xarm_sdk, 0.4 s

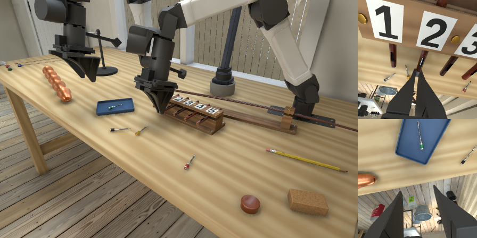R 398 -298 927, 24 -2 -97, 15 99 1, 60. L 345 -56 850, 33 -5 -94, 14 99 0, 7. Camera 830 306 1152, -74 -46 -48, -53 85 0
right.set_servo_cartesian([398.0, -297.9, 926.9, 179.2, 14.2, 171.0])
right.set_gripper_position(686)
left.set_servo_cartesian([344.7, -55.8, 849.9, 179.9, 19.6, 171.6])
left.set_gripper_position(84)

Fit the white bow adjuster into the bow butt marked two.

right.set_servo_cartesian([397.9, -297.9, 926.8, 179.2, 14.2, 171.0])
left.set_servo_cartesian([344.2, -54.9, 849.8, 179.9, 19.6, 171.8])
left.set_gripper_position(277)
